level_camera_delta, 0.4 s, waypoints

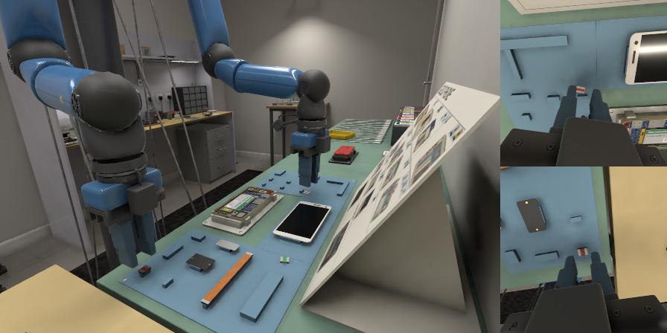R -182 242 354, 0 100 0, -50 0 -86, 23. L 137 243 634, -2 100 0, -70 -1 -71, 22. Base. Camera 282, -1 30 95, 100 4 0

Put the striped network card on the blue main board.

R499500500 L509506505500502498500 B500500500
